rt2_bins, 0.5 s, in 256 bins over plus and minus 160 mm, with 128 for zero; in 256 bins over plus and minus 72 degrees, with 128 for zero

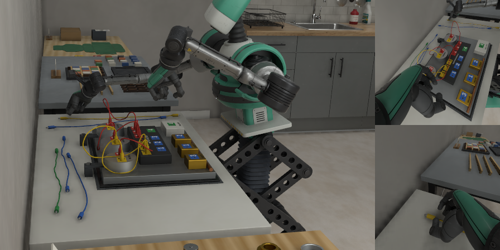R 673 -355 24, 54 1 -84, 1 -100 -1, 11, tips 18 28 106, 17 66 108, 7 43 74, -10 40 66, -21 39 59. L 396 369 262, -42 -13 -90, -73 64 25, 12, tips 18 -28 106, 17 -66 108, 7 -43 74, -10 -41 66, -22 -39 60. Base. Camera 766 1971 680, -24 -93 -29, -97 24 4

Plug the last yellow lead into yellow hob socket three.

0 129 128 126 128 128 127 225 128 128 128 128 128 128 128 128 128 128 128 128 128 128 128 128 128 128 128 128 128 224 128 128 128 128 128 128 128 128 128 128 128 128 128 128 128 128 128 128
